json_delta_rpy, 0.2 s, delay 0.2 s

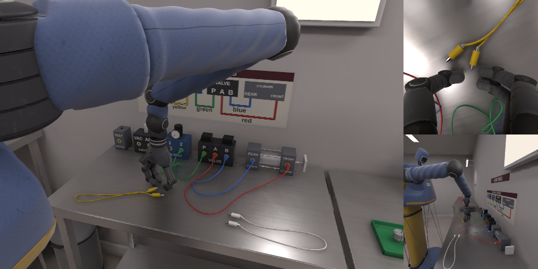R 648 -163 10, -2 1 -100, 46 89 0, 23, tips 0 -23 159, 15 22 160, -15 22 160. Base. Camera -143 -530 636, 88 23 -43, 25 -97 1

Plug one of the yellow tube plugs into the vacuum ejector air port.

{"arm": {"position": {"x": -7.9, "y": 7.1, "z": -0.7}}}
